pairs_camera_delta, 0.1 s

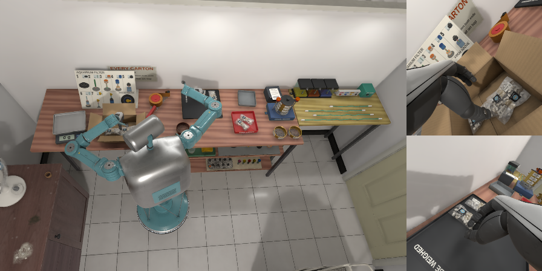R -57 -331 2090, -17 17 97, 95 -22 21, 8, tips 15 35 125, 21 59 125, 4 59 125. L -572 -86 1804, -11 49 87, 5 87 -48, 70, tips 15 -5 124, 21 -89 125, 4 -89 125. Base. Camera 1734, 10 -49 -87

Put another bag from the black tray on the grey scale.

R: position x=+14 y=-5 z=+5 rotation rx=-4.3 ry=+2.2 rz=+2.2 grip=+18 thumb thumb_x=+0 thumb_y=-12 thumb_z=+0 index index_x=+0 index_y=+11 index_z=+0 middle middle_x=+0 middle_y=+11 middle_z=+0 | L: position x=+0 y=+0 z=+0 thumb thumb_x=+0 thumb_y=+1 thumb_z=+0 index index_x=+0 index_y=+0 index_z=+0 middle middle_x=+0 middle_y=+0 middle_z=+0 | base forward=+0 left=+0 turn_left=+0.0
